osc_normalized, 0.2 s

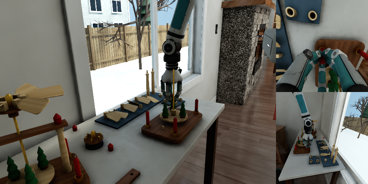R 521 -53 82, 0 0 -100, -50 86 0, 10, tips 0 -12 148, 13 -4 147, 8 10 147, -7 11 147, -12 -4 148. Base. Camera 233 820 423, 46 -83 -31, -88 -46 -5

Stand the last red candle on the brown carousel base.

[0.000, 0.000, 0.000, 0.000, 0.000, 0.000, 0.86, 0.000, -0.013, 0.003, 0.013, -0.003, 0.003, 0.010, 0.016, 0.006, -0.010, 0.016, 0.007, -0.020, -0.004, 0.007, 0.000, 0.000, 0.000]
